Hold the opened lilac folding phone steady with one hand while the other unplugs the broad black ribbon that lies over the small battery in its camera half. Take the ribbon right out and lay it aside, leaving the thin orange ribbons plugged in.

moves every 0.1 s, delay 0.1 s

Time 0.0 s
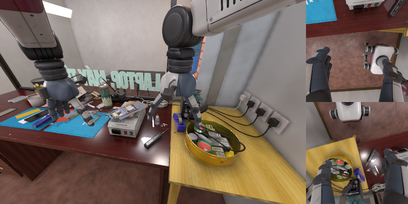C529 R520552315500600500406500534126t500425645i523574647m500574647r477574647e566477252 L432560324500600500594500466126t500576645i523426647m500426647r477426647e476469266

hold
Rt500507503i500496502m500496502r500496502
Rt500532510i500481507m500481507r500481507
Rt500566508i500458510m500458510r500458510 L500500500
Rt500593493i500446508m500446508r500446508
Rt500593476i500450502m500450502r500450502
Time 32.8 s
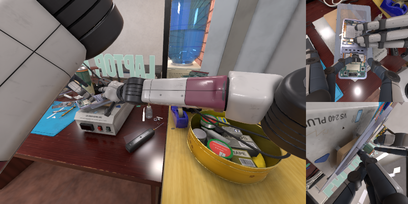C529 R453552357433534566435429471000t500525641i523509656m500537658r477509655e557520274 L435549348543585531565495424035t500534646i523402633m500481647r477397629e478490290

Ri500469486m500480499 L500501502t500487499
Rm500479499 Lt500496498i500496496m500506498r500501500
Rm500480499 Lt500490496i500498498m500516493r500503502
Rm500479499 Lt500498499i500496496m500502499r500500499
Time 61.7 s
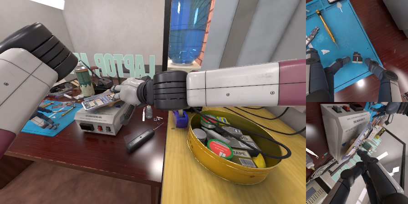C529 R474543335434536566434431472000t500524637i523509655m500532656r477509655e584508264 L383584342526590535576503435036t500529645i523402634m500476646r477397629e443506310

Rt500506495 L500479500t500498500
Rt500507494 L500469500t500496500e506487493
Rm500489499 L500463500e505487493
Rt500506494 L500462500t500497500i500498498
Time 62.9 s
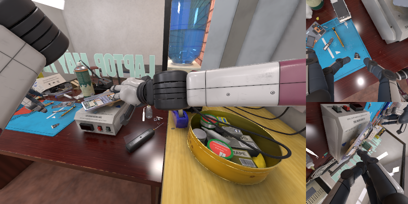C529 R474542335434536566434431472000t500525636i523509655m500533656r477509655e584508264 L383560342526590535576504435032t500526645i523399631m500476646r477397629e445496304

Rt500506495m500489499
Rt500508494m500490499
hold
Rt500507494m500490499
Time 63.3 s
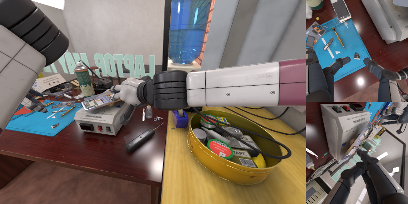C529 R474542335434536566434431472000t500525636i523509655m500533656r477509655e584508264 L383561342526590535576504435032t500526645i523399631m500476646r477397629e445496304

Rt500507493
Rt500506494m500489500
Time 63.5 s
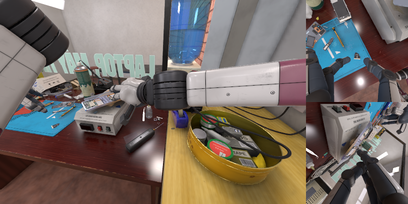C529 R474542335434536566434431472000t500525636i523509655m500533656r477509655e584508264 L383561342526590535576503435032t500526645i523399631m500476646r477397629e445496304

hold
hold
Rt500507494m500487498
Rt500506494m500489499
Rt500507494m500488498
Rt500509491m500490499
Rt500507493
Rt500507493m500489500
Rt500505495m500489500
Rt500506495
Rt500507494
hold
Rt500507495
Rm500489499
Rt500507494
Rt500506495
Rt500507494
Rt500507495m500489499
hold
Rm500489498
Rt500505495m500489499
Rt500506494
Rm500488500
hold
hold
Rm500488499
hold
Rt500506495
hold
hold
hold
hold
Rt500506494
Rm500489500
hold
hold
hold
hold
Rt500507494m500487498
Rt500505495m500488499
Rt500507494
Rt500505496m500489499
hold
Rt500507495
Rt500507494
hold
hold
hold
Rt500506495
hold
hold
hold
hold
hold
Rt500506494
Rm500489500
hold
hold
Rt500506495m500488499
hold
hold
Rt500509492
Rt500506495
Rt500506495
Rm500488499
hold
hold
Rm500488498
Rt500506496
Rt500506495
Rm500488499
Rm500488500
Rt500505495
hold
hold
Rm500488499
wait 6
Rt500506496
hold
hold
Rt500506495
hold
hold
Rt500505494
Rm500488500
hold
hold
hold
hold
hold
Rt500506495m500489499
Rt500505496
Rt500507494
Rt500509492m500489499
Rt500506495
hold
Rt500505497m500488499
Rt500506496
hold
Rt500509492
Rt500506495
hold
hold
hold
hold
hold
Rm500488498
hold
Rm500488499
hold
Rt500505495
hold
hold
Rt500505495m500488500
hold
hold
hold
Rm500488499
hold
hold
Rt500506495
hold
hold
Rt500506496m500488499
hold
hold
hold
Rt500505495
hold
Rt500505494
Rm500488500
hold
hold
Rt500506495m500488499
Rm500486498
hold
Rm500489499
Rt500505496
Rt500506494
done
